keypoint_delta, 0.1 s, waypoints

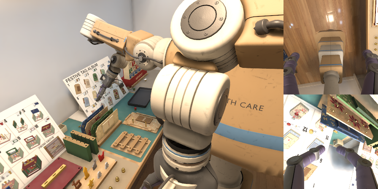R -261 509 888, -57 82 -6, 8 -2 -100, 22, tips 0 -20 146, 0 19 147. L 48 343 179, 0 100 0, -80 0 60, 126, tips 0 75 146, 0 -74 147. Base. Camera 679, -2 49 87, 100 5 0

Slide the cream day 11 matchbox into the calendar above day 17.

R471510471501498551495502485t500482500i500517500 L500500500500499499500499499
